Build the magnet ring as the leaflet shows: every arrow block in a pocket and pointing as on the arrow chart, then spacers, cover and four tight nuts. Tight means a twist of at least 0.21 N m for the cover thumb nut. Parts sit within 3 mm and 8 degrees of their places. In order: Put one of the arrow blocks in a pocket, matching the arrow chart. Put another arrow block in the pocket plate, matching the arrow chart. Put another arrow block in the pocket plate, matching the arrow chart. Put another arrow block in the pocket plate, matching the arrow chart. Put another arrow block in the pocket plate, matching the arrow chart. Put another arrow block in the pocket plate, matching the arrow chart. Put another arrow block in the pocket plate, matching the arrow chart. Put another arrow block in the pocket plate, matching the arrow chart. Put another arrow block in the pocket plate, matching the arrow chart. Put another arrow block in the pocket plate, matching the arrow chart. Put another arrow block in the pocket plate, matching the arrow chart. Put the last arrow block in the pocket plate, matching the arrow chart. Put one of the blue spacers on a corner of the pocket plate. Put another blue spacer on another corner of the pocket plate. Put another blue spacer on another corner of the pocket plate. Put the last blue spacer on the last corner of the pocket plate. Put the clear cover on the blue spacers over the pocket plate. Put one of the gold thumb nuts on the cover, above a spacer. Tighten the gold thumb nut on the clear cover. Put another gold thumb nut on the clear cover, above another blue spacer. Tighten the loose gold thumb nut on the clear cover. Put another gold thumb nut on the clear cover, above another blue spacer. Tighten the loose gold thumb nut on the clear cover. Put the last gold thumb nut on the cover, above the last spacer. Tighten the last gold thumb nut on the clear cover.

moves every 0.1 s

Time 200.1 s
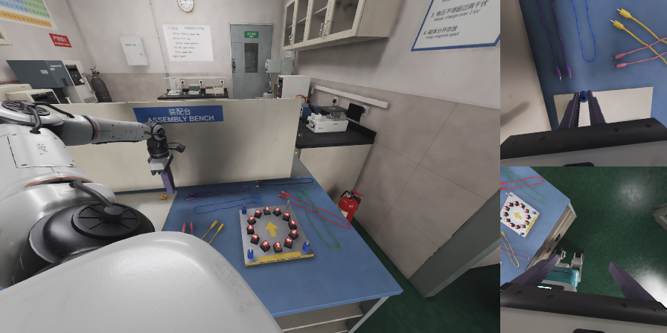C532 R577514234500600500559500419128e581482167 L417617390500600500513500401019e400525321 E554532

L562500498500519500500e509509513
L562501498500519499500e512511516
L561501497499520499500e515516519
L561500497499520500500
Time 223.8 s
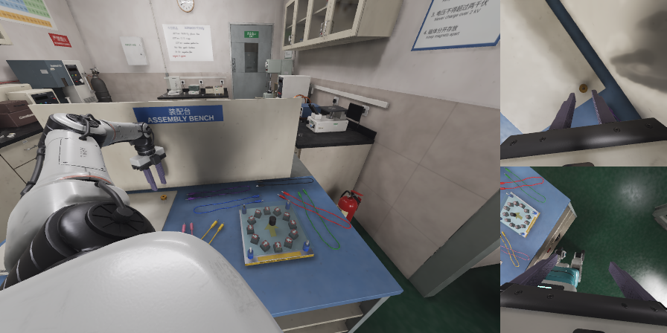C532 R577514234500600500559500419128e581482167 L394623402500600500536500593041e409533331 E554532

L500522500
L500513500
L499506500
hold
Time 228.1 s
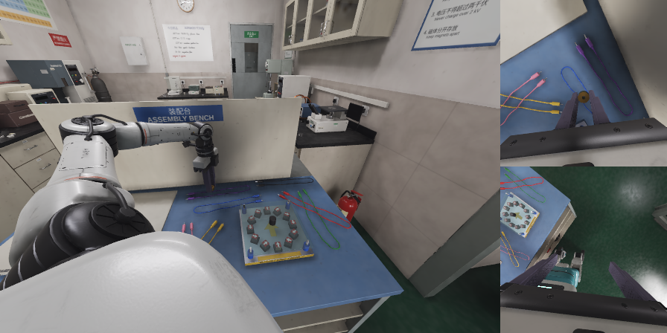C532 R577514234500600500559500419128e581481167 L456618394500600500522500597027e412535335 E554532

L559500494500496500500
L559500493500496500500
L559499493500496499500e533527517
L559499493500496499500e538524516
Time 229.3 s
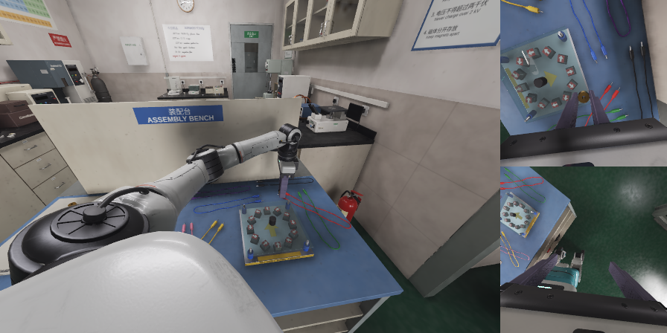C532 R577514234500600500559500419128e581481167 L535618385500600500504500600027e468559348 E554532

L531505497500498500500
L516508499
L506510499
L501507500
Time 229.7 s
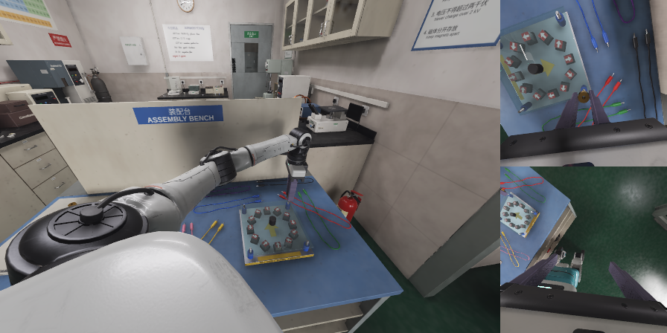C532 R577514234500600500559500419128e581481167 L541622384500600500502500600027e477560346 E554532

L500503500
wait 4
L500499500
hold
hold
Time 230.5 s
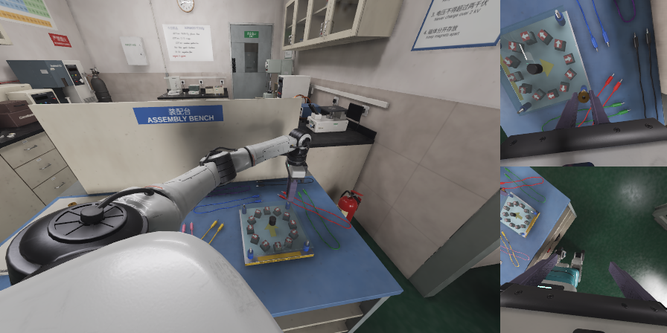C532 R577514234500600500559500419128e581482167 L541622384500600500502500600027e477560346 E554532

hold
L499503500501499500500
L499507500
L499508500
L500508500
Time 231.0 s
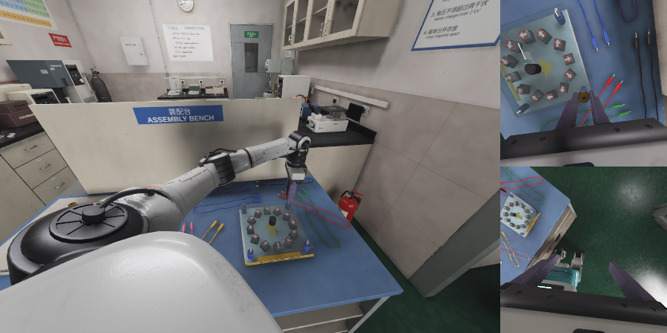C532 R577514234500600500559500419128e581482167 L541624384500600501501499600027e477561346 E554532

L500509500
L500508500
L500505500
hold
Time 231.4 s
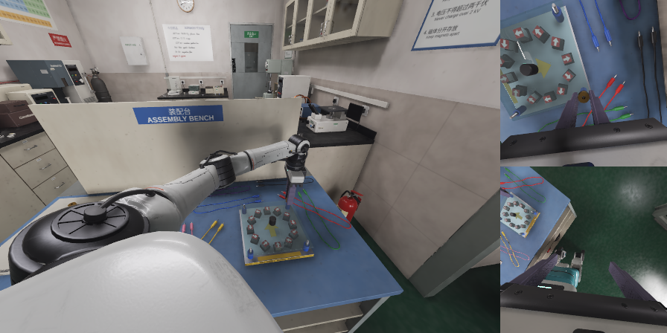C532 R577514234500600500559500419128e581482167 L541628385500600501501499600027e477562345 E554532

hold
L500500500500524500500
L500500500500547500500
L500500500500554500500
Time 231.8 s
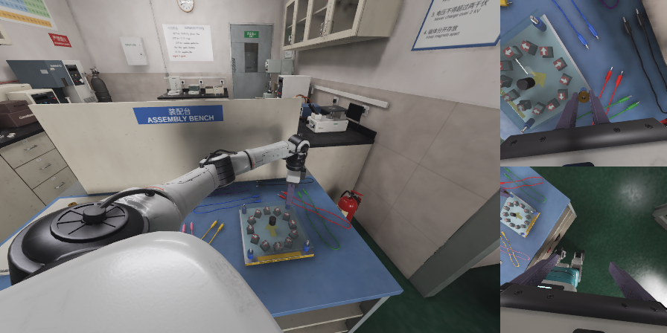C532 R577514234500600500559500419128e581482167 L541628385500600501536499593027e476562346 E554532

L500500500500555500500
L500500499500556500500
L500501499500555500500
L500501499500555500500
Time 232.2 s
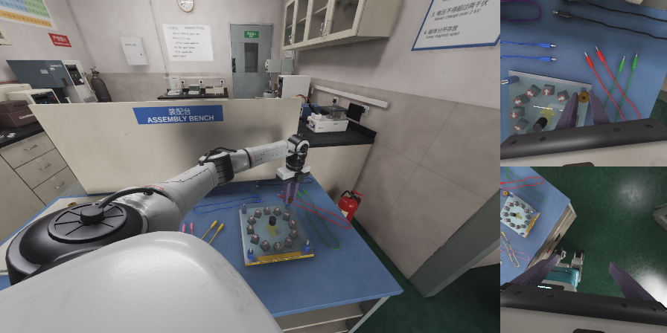C532 R577514234500600500559500419128e581482167 L541628385500600501594499535027e476560346 E554532

L500501499500555500500
L499501499500555500500
L499501499500556500500
L499501499500556501500
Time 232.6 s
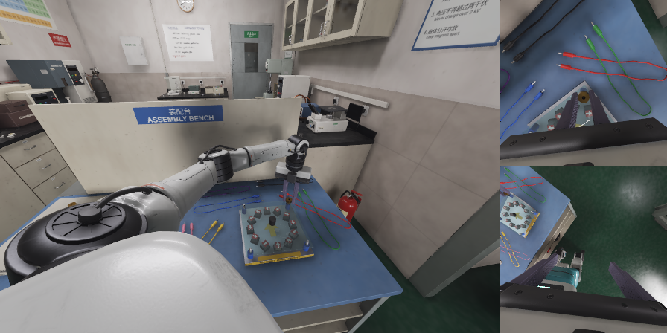C532 R577514234500600500559500419128e581482167 L541628385501600500588499453027e476559347 E554532

L499501499500555501500
L499501499500555501500
L499501499501555501500
L499501499501555500500
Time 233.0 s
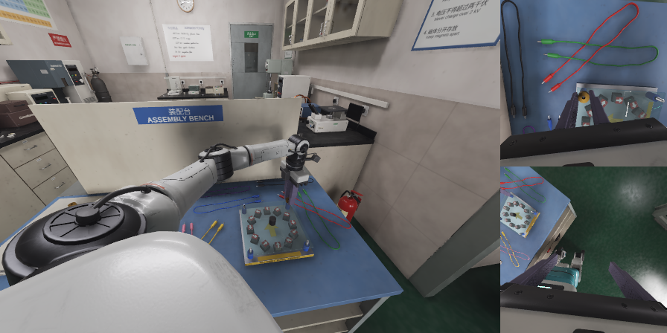C532 R577514234500600500559500419128e581482167 L541628385501600500524500403027e476558347 E554532

L499501499500556501500
L499500500500556501500
L499500500500555501500
L499501500500555501500
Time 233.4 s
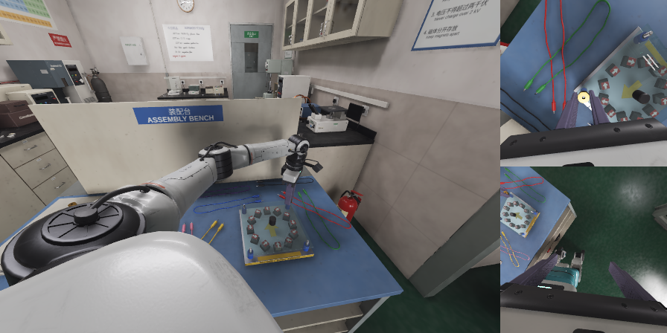C532 R577514234500600500559500419128e581482167 L541628385501600500443500418027e476557347 E554532

L499501500501555500500
L499501500501555500500
L499500500500555501500
L499500500500555501500
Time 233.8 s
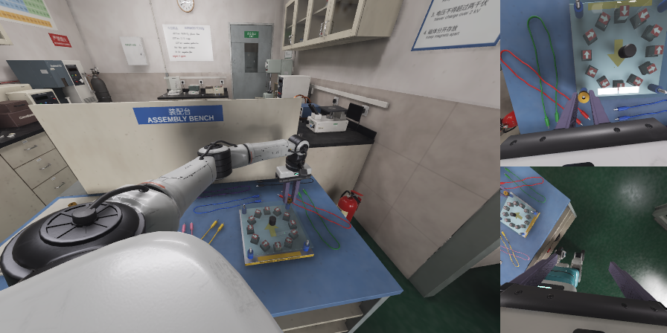C532 R577514234500600500559500419128e581482167 L541628384501600500401501488027e475556347 E554532

L499501500501556501500
L499501500501556501500
L499500500500551501500
L500500500500532501500
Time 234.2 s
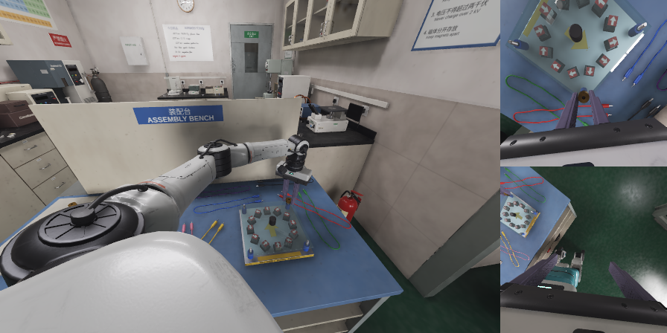C532 R577514234500600500559500419128e581482167 L541628384501600500424500565027e475555348 E554532

hold
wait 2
L500501500500500500514
L500501500500500500510
hold
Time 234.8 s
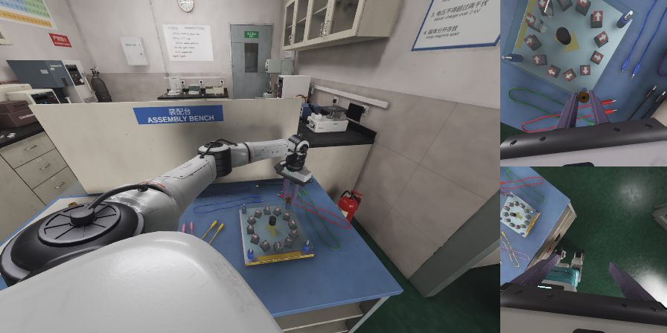C532 R577514234500600500559500419128e581482167 L541628385500600500430500572027e475555348 E554532

hold
hold
hold
L500499500500488500500
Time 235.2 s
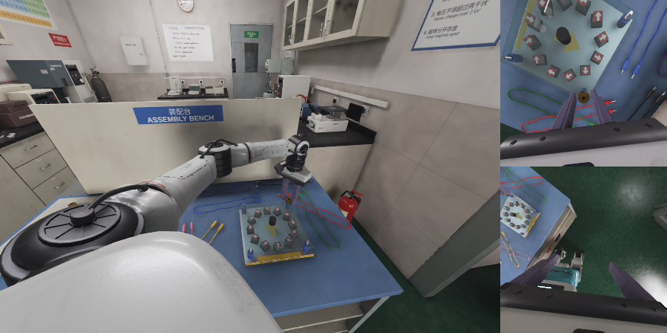C532 R577514234500600500559500419128e581482167 L541628384500600500430500572037e475555348 E554532

L500500500500466500500
L500500500500450500500
L500500500500446500500
L500500500500446500500
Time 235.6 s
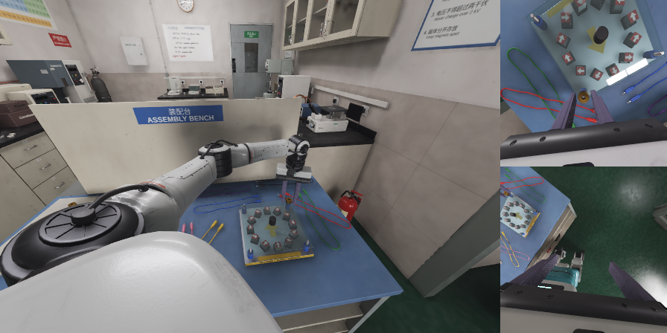C532 R577514234500600500559500419128e581482167 L541628384500600500401500515037e476555347 E554532

L500501500500446499500
L500501500500446499500
L500500500500445500500
L501500500500445500500
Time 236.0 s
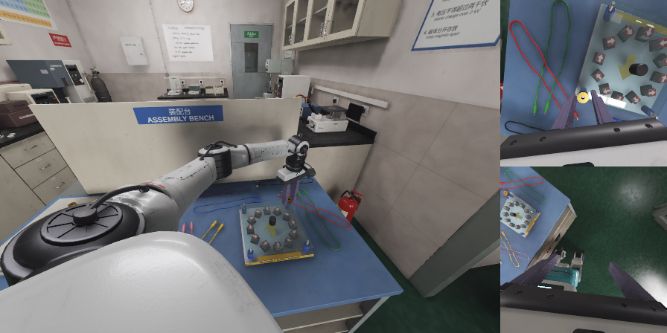C532 R577514234500600500559500419128e581482167 L541628384500600500423500437037e476556347 E554532

L500500500500446500500
L500501500500446499500
L500501500500446499500
L500500500500446500500
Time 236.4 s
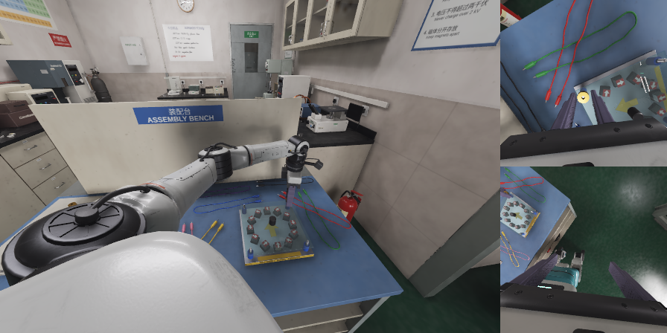C532 R577514234500600500559500419128e581482167 L541629384500600500495500400037e476557347 E554532

L500500500500446500500
L500500500500446500500
L500500500500446499500
L500501500500446499500
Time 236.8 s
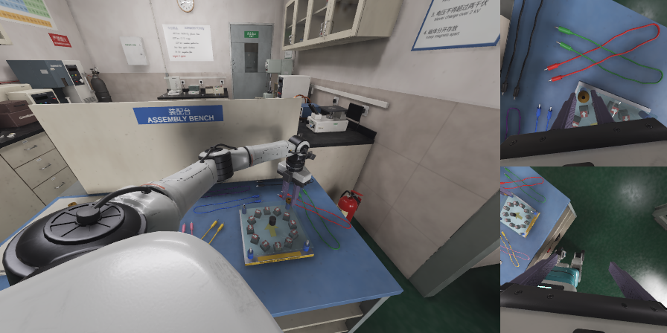C532 R577514234500600500559500419128e581482167 L541628384500600500570500428037e476558347 E554532

L500501500500445500500
L501500500500445500500
L500500500500446500500
L500500500500446500500
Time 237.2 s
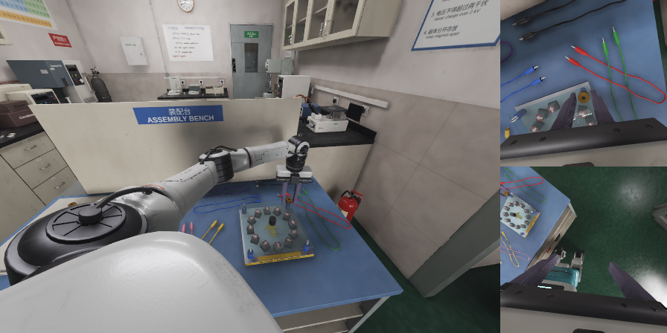C532 R577514234500600500559500419128e581482167 L541629384500600500600500504037e476560346 E554532

L500501500500446500500
L500501500500446500500
L500500500500446500500
L500500500500446500500
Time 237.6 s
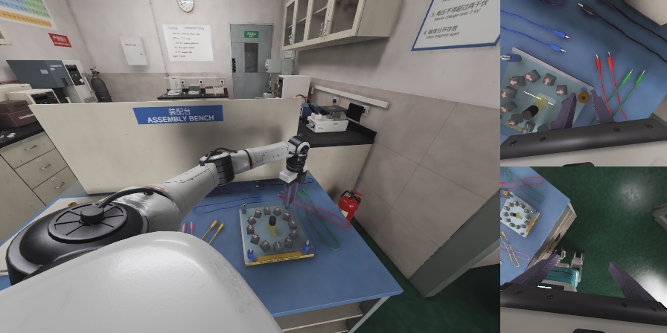C532 R577514234500600500559500419128e581482167 L541629384500600501565500576037e476561346 E554532

L500500500500446499500
L500501499500458499463
L499501500500480500500
L500500500
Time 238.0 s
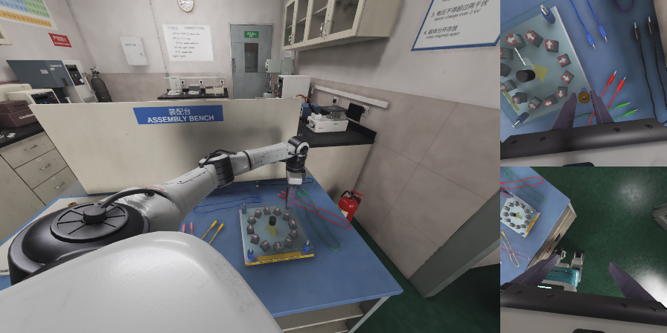C532 R577514234500600500559500419128e581482167 L541629385500600501511499599027e476562346 E554532

L500499499499500500500
hold
hold
L500500499500513500500
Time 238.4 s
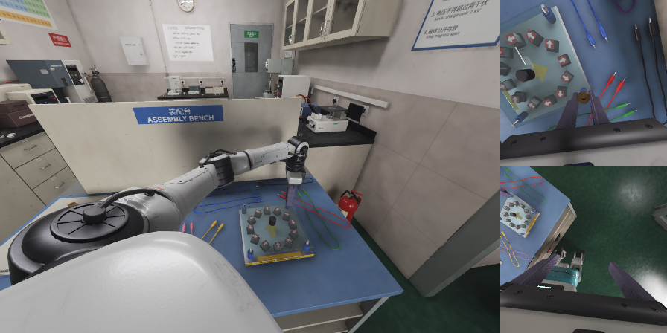C532 R577514234500600500559500419128e581481167 L541629385501600501511499599026e476562346 E554532

L500500499500535501500
L500500499500549501500
L500500499500554500500
L500500499500555500500
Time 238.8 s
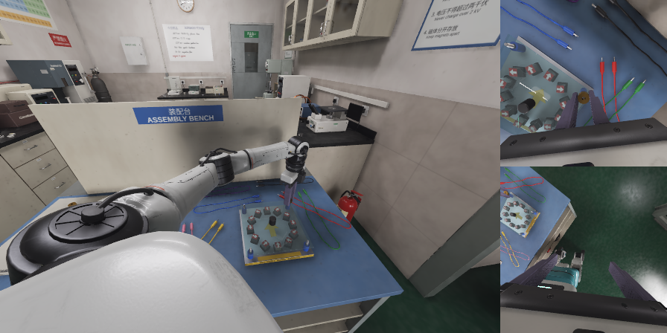C532 R577514234500600500559500419128e581481167 L541629385500600501569499572026e476561346 E554532

L500500499500555501500
L500500499500555500500
L500500499500555500500
L500500499500555501500
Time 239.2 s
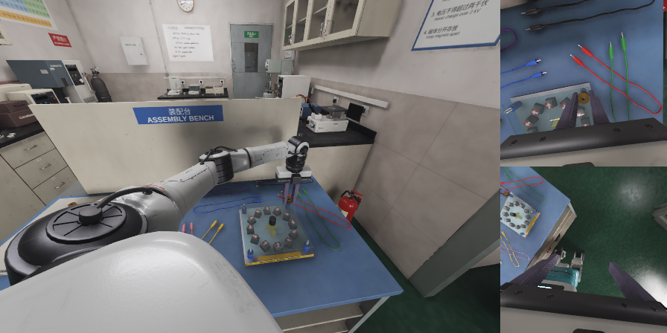C532 R577514234500600500559500419128e581482167 L541629385500600501600500498026e476559346 E554532

L500500499500555500500
L500500499500555500500
L500500499500555501500
L499500499500555501500
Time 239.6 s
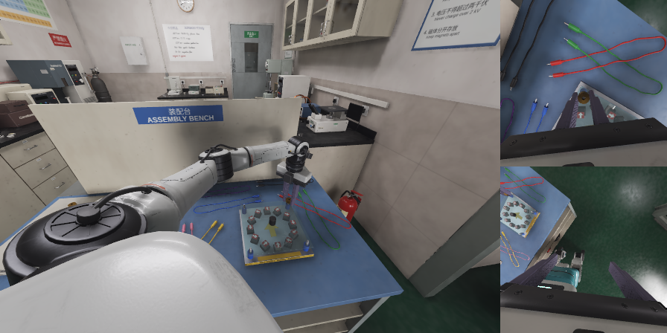C532 R577514234500600500559500419128e581482167 L541629385501600500573500432026e476558347 E554532

L499500499500555500500
L499500499500555501500
L499500499501555501500
L499500499500554500500
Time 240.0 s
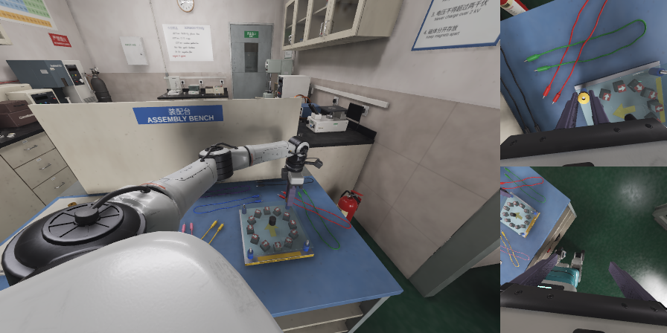C532 R577514234500600500559500419128e581482167 L541629384500600500488500401026e476557347 E554532

L499500499500554500500
L499500499500554501500
L499500499500555501500
L499500499500555500500
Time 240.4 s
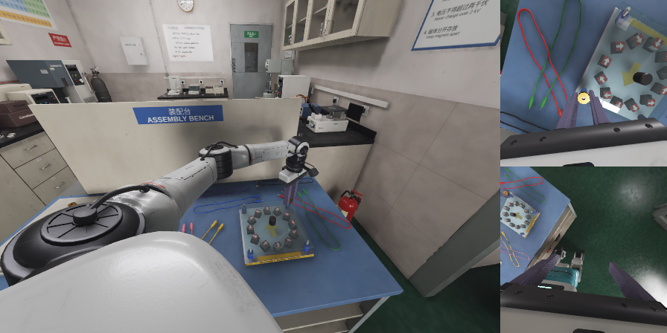C532 R577514234500600500559500419128e581482167 L541629384500600500419500442026e476556347 E554532

L499500499500554500500
L500500499501554501500
L500500499501555500500
L500500499500555500500
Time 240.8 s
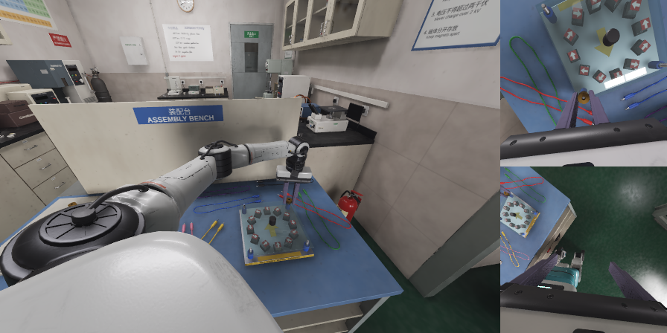C532 R577514234500600500559500419128e581482167 L541629384500600501401500510026e475556347 E554532

L500500499500554501500
L500500499500542501500
L500500499500520500500
L500500499500505500500
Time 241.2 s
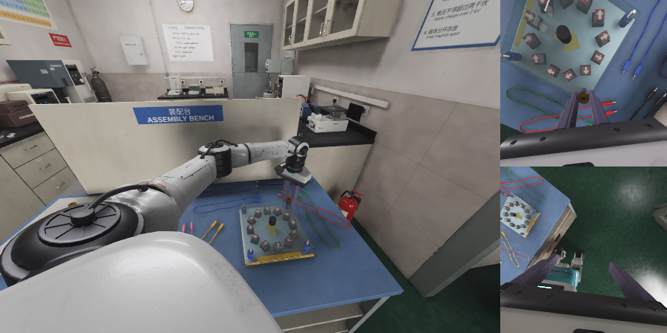C532 R577514234500600500559500419128e581482167 L541629384501600500430500571026e475555347 E554532

hold
hold
L500500499500500500515
L500500499500500500511
hold
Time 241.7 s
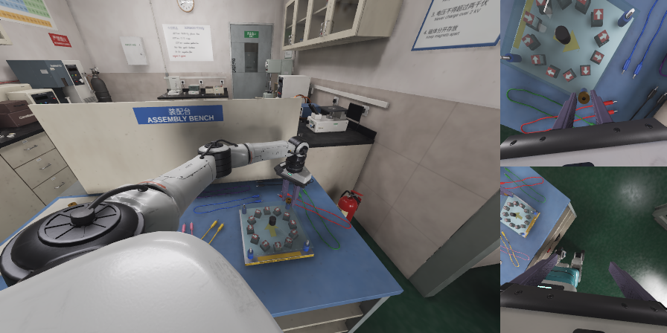C532 R577514234500600500559500419128e581482167 L541629384501600500431500572042e475555347 E554532

hold
L500500501500487500500
L500500501500465500500
L500500500500451500500
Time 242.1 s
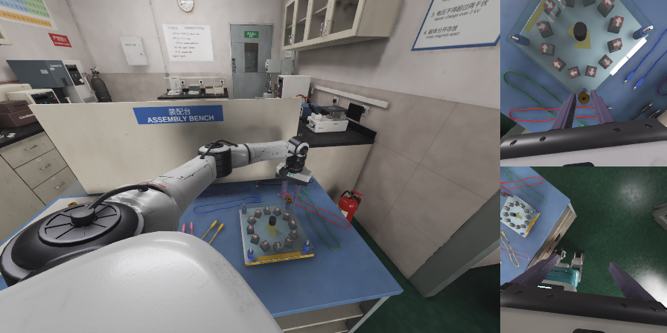C532 R577514234500600500559500419128e581482167 L541629384500600501410500544037e475555347 E554532

L500500500500446500500
L500500500500446500500
L500500500499446500500
L500499500500446499500
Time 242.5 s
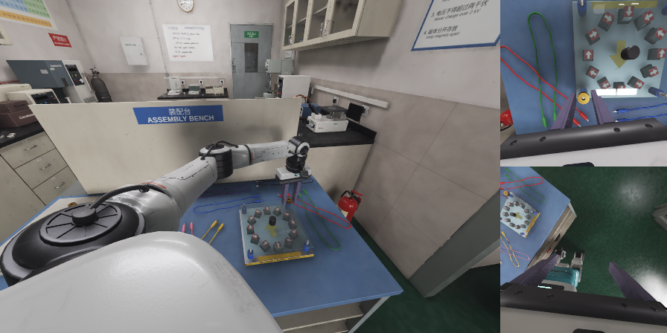C532 R577514234500600500559500419128e581482167 L541629384500600500407500464037e476556347 E554532

L500499500500445499500
L500500500500445500500
L500500500500446500500
L500500500500446500500
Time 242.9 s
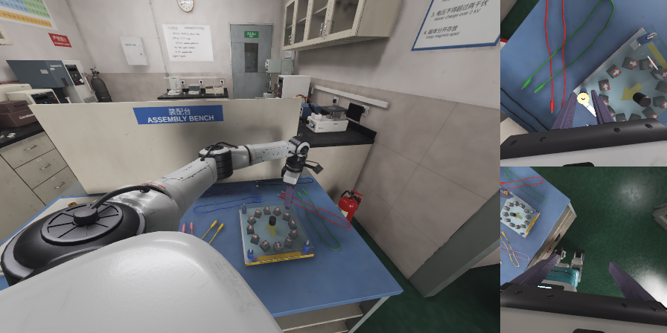C532 R577514234500600500559500419128e581482167 L541629384500600501464500407037e476557347 E554532

L500500500500446499500
L500500500500446499500
L500500500500446500500
L500500500500446500500
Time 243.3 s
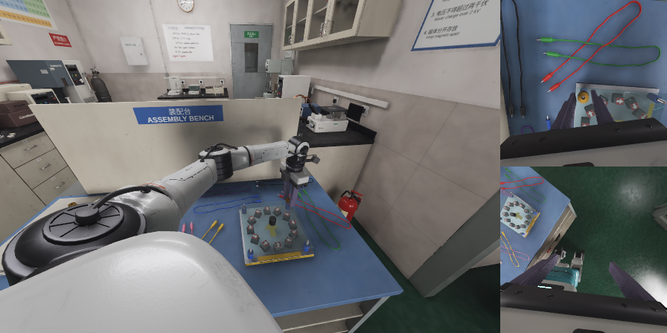C532 R577514234500600500559500419128e581482167 L541629384500600500545500410037e476558347 E554532

L500500500500446500500
L500500500500445500500
L500500500500445499500
L500500500500446500500
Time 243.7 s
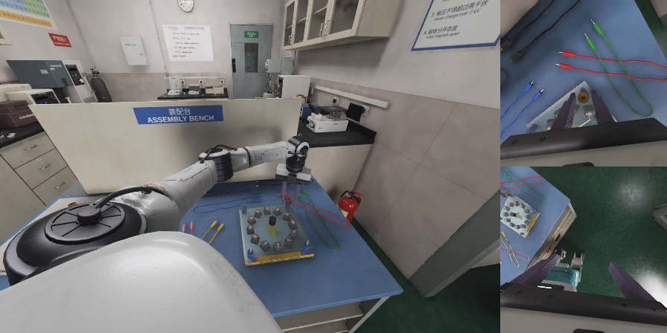C532 R577514234500600500559500419128e581482167 L541629384500600500596500473037e476559347 E554532

L500500500500446500500e501506498
L501500500500446500500
L499500500500446500500
L499500500500446500500
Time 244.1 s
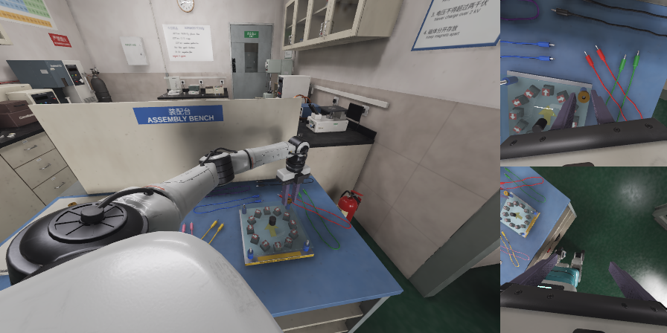C532 R577514234500600500559500419128e581482167 L541629384500600500585500553037e476561346 E554532

L500500500500446500500
L501499500500446500500
L500500500500446500500
L500500500500458500463
